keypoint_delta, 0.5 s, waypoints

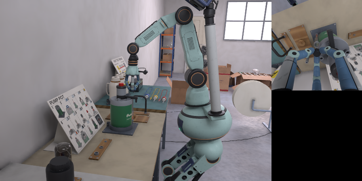R -16 330 1404, -1 100 0, -85 -1 -53, 16, tips 0 -16 146, 14 8 146, -13 8 146. Base. Camera 582, 0 24 97, 100 -2 0

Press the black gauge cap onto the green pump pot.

R500525500489499493513500508t500514493i482490490m518489489 B500500500
